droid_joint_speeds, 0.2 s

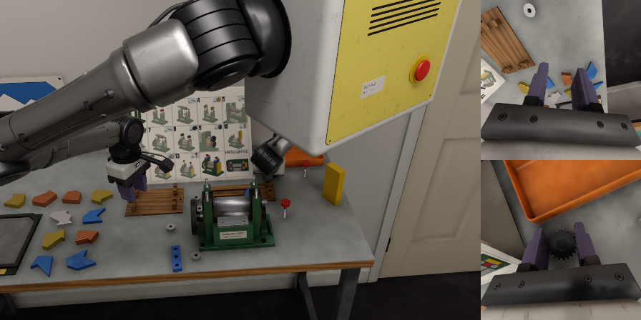R joints 42 22 -110 79 9 -86 -38, 406 -199 28, 49 -51 -71, -72 -69 0, 38. L joints 48 57 -88 114 55 -70 91, 371 273 189, 0 0 -100, -47 88 0, 35. Torso joints 703. Base. Camera -422 521 830, 66 -48 -57, -59 -81 -1

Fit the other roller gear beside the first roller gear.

[0.17, 0.22, -0.03, 0.65, 0.01, -0.24, 0.20, 1.00, 0.00, 0.00, 0.00, 0.00, 0.00, 0.00, 0.00, 0.63, 0.001, 0.000, 0.000, 0.00]
